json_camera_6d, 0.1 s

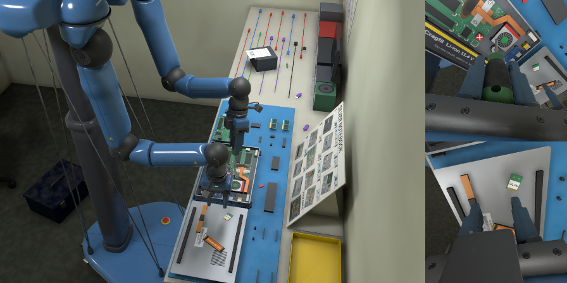R 16 205 1485, 1 74 67, 98 13 -16, 44. L 85 15 1595, -4 88 48, 35 46 -81, 33. Base. Camera 1259, -1 -74 -67
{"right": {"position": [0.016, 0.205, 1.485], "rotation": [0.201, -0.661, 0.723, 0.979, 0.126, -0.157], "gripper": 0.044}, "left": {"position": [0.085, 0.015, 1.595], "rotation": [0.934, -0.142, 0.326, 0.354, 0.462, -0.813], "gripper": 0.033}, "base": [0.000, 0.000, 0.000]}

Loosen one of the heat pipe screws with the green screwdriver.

{"right": {"position": [0.016, 0.205, 1.485], "rotation": [0.201, -0.661, 0.723, 0.979, 0.126, -0.157], "gripper": 0.044}, "left": {"position": [0.085, 0.005, 1.604], "rotation": [0.983, -0.088, 0.162, 0.183, 0.561, -0.808], "gripper": 0.024}, "base": [0.000, 0.000, 0.000]}
